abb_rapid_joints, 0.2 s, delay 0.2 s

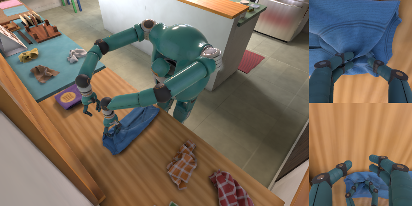R joints 79 41 -66 70 -97 84 35, 564 -157 892, 3 6 -100, -99 -13 -4, 36, tips 0 -27 146, 12 26 147, -12 26 147. L joints 91 15 -94 51 -89 70 63, 550 -1 817, 8 6 -99, 99 11 9, 29, tips 0 24 145, 12 -22 147, -12 -22 146. Torso joints 486. Base. Camera 789 613 1761, -46 -48 -74, -72 69 0
T_ROB_R: MoveAbsJ [78.9,41.3,-66.3,69.7,-97.0,83.6,35.5], vmax, fine, tool0;
T_ROB_R: g_MoveTo 35.6;
T_ROB_R: Set_thumb [0.0,-26.6,145.9];
T_ROB_R: Set_index [11.5,26.2,146.8];
T_ROB_R: Set_middle [-11.5,26.0,146.8];
T_ROB_L: MoveAbsJ [90.9,14.6,-93.7,51.4,-88.7,69.9,62.6], vmax, fine, tool0;
T_ROB_L: g_MoveTo 29.3;
T_ROB_L: Set_thumb [0.0,24.1,145.4];
T_ROB_L: Set_index [11.5,-22.5,146.6];
T_ROB_L: Set_middle [-11.5,-22.2,146.4];
Set_torso [486.5];
Set_base [0.0,0.0,0.0];

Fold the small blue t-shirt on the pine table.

T_ROB_R: g_MoveTo 35.4;
T_ROB_R: Set_thumb [0.0,-26.7,145.8];
T_ROB_R: Set_index [11.5,26.3,146.8];
T_ROB_R: Set_middle [-11.5,26.1,146.8];
T_ROB_L: MoveAbsJ [91.9,15.8,-93.3,52.8,-88.3,70.8,62.9], vmax, fine, tool0;
T_ROB_L: g_MoveTo 33.9;
T_ROB_L: Set_thumb [0.0,25.7,145.4];
T_ROB_L: Set_index [11.5,-24.4,146.6];
T_ROB_L: Set_middle [-11.5,-24.1,146.4];
Set_base [-0.3,0.0,0.0];
